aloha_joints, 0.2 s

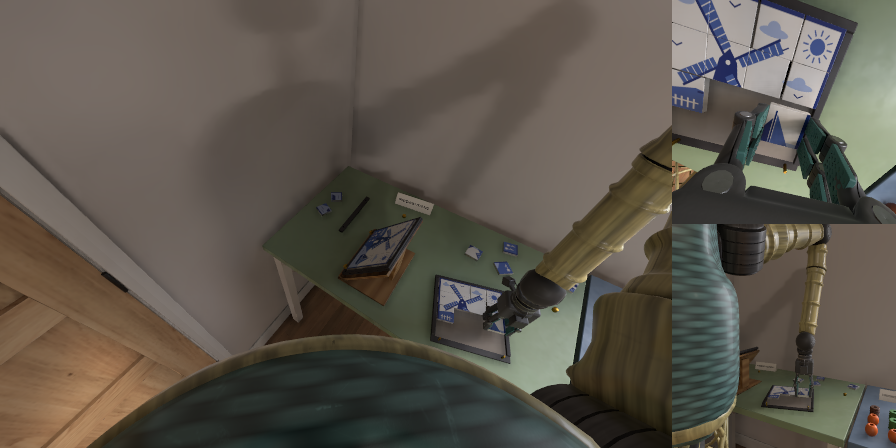R joints 123 42 -23 127 5 13 -28, 363 -526 58, 0 0 -100, -41 -91 0, 49. Torso joints 819. Camera 126 -11 883, 63 -8 -77, -12 -99 0
[2.151, 0.733, -0.395, 2.209, 0.089, 0.220, -0.483, 0.44, 0.819]

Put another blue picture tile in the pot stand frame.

[2.115, 0.710, -0.373, 2.191, 0.107, 0.191, -0.473, 0.39, 0.819]
